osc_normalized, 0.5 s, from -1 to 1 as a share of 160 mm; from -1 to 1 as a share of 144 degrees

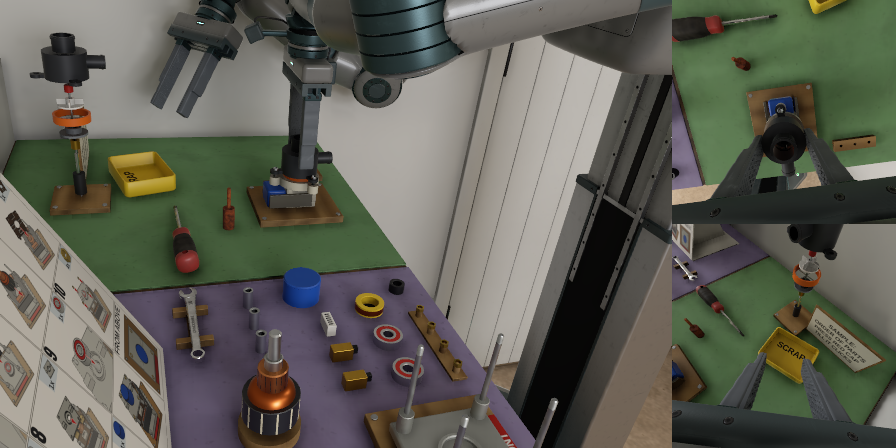R 674 -344 134, 47 40 -78, 64 -77 0, 54. L 475 -182 103, 0 0 -100, 0 -100 0, 61. Base. Camera 734 712 484, -31 -82 -48, -95 30 10

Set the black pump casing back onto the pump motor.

[0.000, 0.000, 0.000, 0.000, 0.000, 0.000, 0.16, -0.011, -0.005, -0.003, 0.000, 0.000, 0.000, 0.20, 0.000, 0.000, 0.000]
